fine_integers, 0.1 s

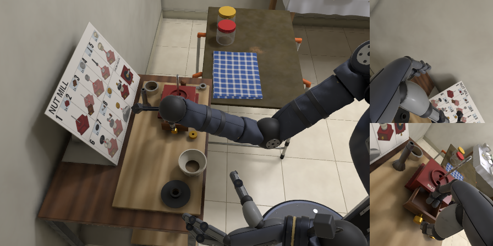R 597 -300 90, -2 -2 -100, -12 -99 3, 38, tips 15 20 124, 24 73 125, 6 73 125, -10 41 65, -21 39 59. L 535 101 362, 54 -84 -9, -79 -54 29, 96, tips 15 12 123, 21 -106 124, 4 -106 125, -13 -107 122, -28 -104 102. Base. Camera 598 330 900, -4 -60 -80, -100 7 -1
59705,-29960,9032,31113,-1935,-266,3755,1472,2039,12421,2360,7285,12549,646,7304,12521,-1008,4055,6476,-2141,3909,5857,53452,10077,36232,17444,-6443,13615,9600,1503,1197,12309,2112,-10565,12424,398,-10619,12530,-1257,-10690,12154,-2816,-10437,10223,0,0,0

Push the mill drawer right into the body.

59835,-29771,9785,30986,85,-546,3164,1462,2316,12418,2360,6952,12547,648,6970,12519,-1010,4044,6574,-2084,3872,5962,53446,10041,36241,17445,-6448,13617,9600,1503,1196,12310,2112,-10563,12425,398,-10616,12531,-1257,-10691,12154,-2816,-10435,10223,1,-1,0
